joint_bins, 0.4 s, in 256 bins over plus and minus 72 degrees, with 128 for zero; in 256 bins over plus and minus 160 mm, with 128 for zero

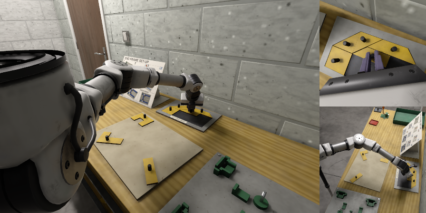R joints -48 89 109 64 111 55 -63, 940 260 29, 41 30 -86, 58 -81 0, 12. Torso joints 681. Base. Camera 251 -205 472, 61 64 -46, 71 -70 -3

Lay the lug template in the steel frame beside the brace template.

128 128 128 128 128 128 128 73 128 128 128 128
